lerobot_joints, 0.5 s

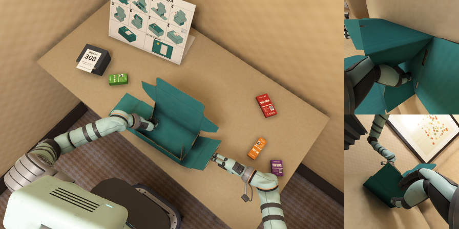R joints 41 57 -58 81 -42 67 55, 440 -161 108, 0 64 -77, 1 77 64, 30, tips 13 18 104, 18 61 105, 4 60 105. L joints 10 33 -25 108 52 -56 -60, 460 176 26, 70 15 -70, -5 99 17, 0, tips 22 -34 104, 15 -42 104, 4 -38 101. Torso joints 285. Base. Camera 175 -142 1144, 30 22 -93, 57 -82 -1
{"right_j1.pos": 41.1, "right_j2.pos": 57.2, "right_j3.pos": -57.6, "right_j4.pos": 81.2, "right_j5.pos": -42.1, "right_j6.pos": 66.6, "right_j7.pos": 54.7, "right_grip.pos": 37, "right_thumb_x.pos": 12.9, "right_thumb_y.pos": 18.2, "right_thumb_z.pos": 104.2, "right_index_x.pos": 17.8, "right_index_y.pos": 60.7, "right_index_z.pos": 105.3, "right_middle_x.pos": 3.5, "right_middle_y.pos": 60.4, "right_middle_z.pos": 105.3, "left_j1.pos": 9.7, "left_j2.pos": 32.8, "left_j3.pos": -24.9, "left_j4.pos": 108.3, "left_j5.pos": 51.8, "left_j6.pos": -55.7, "left_j7.pos": -59.8, "left_grip.pos": 0, "left_thumb_x.pos": 22.0, "left_thumb_y.pos": -33.7, "left_thumb_z.pos": 104.2, "left_index_x.pos": 15.0, "left_index_y.pos": -41.9, "left_index_z.pos": 104.0, "left_middle_x.pos": 3.8, "left_middle_y.pos": -38.1, "left_middle_z.pos": 101.5, "t1.pos": 285.4, "forward.pos": 0.0, "left.pos": 0.0, "turn_left.pos": 0.0}

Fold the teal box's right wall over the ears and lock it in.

{"right_j1.pos": 45.0, "right_j2.pos": 54.8, "right_j3.pos": -58.9, "right_j4.pos": 89.5, "right_j5.pos": -41.8, "right_j6.pos": 54.4, "right_j7.pos": 66.4, "right_grip.pos": 37, "right_thumb_x.pos": 13.1, "right_thumb_y.pos": 18.0, "right_thumb_z.pos": 104.2, "right_index_x.pos": 17.9, "right_index_y.pos": 60.9, "right_index_z.pos": 105.3, "right_middle_x.pos": 3.5, "right_middle_y.pos": 60.3, "right_middle_z.pos": 104.9, "left_j1.pos": 8.5, "left_j2.pos": 32.2, "left_j3.pos": -24.8, "left_j4.pos": 108.1, "left_j5.pos": 49.8, "left_j6.pos": -53.1, "left_j7.pos": -61.3, "left_grip.pos": 0, "left_thumb_x.pos": 18.4, "left_thumb_y.pos": -54.5, "left_thumb_z.pos": 94.3, "left_index_x.pos": 16.2, "left_index_y.pos": -32.6, "left_index_z.pos": 99.9, "left_middle_x.pos": 4.7, "left_middle_y.pos": -26.1, "left_middle_z.pos": 92.0, "t1.pos": 285.1, "forward.pos": -0.1, "left.pos": 0.0, "turn_left.pos": 0.0}
